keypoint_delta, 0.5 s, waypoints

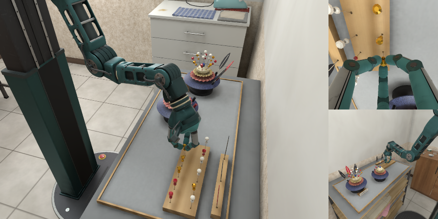R 61 587 541, 5 100 1, -64 2 77, 10, tips 0 -13 153, 12 7 153, -11 7 153. Base. Camera 675, -1 63 78, 100 1 0

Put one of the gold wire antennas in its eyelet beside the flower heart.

R494451558476500491488500476t500510494i487492492m514492491 B500500500
